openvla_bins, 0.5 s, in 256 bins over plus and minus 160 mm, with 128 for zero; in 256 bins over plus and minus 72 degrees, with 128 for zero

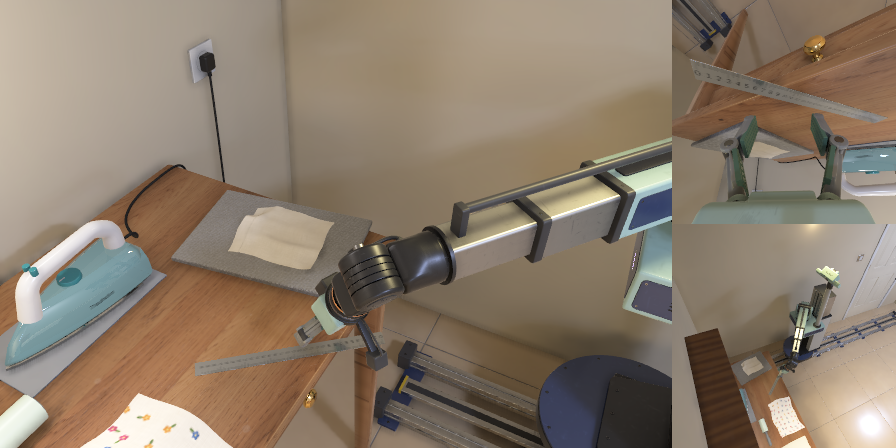R -23 168 961, -30 43 85, -79 38 -48, 68. Base. Camera 778, 0 -78 -63

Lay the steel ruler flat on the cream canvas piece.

170 126 130 128 77 84 138 128 128 128
